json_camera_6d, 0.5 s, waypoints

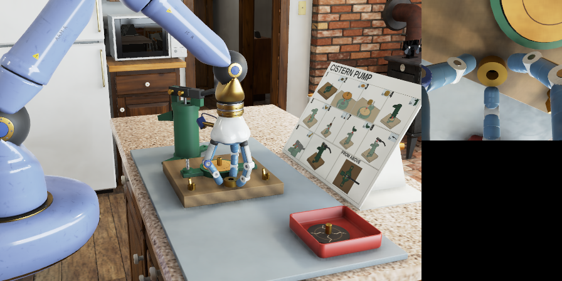R 46 85 1089, 2 96 29, 96 -10 27, 38, tips 0 -27 146, 23 14 147, -23 13 147. Base. Camera 1377, -2 -95 -30
{"arm": {"position": [0.046, 0.085, 1.089], "rotation": [-0.290, -0.276, 0.916, 0.957, -0.101, 0.273], "gripper": 0.038, "thumb": [0.000, -0.027, 0.146], "index": [0.023, 0.014, 0.147], "middle": [-0.023, 0.013, 0.147]}, "base": [0.000, 0.000, 0.000]}

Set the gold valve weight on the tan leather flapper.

{"arm": {"position": [0.046, 0.089, 1.091], "rotation": [-0.290, -0.277, 0.916, 0.957, -0.103, 0.272], "gripper": 0.011, "thumb": [0.000, -0.016, 0.143], "index": [0.010, 0.005, 0.142], "middle": [-0.008, 0.005, 0.142]}, "base": [0.000, 0.000, 0.000]}
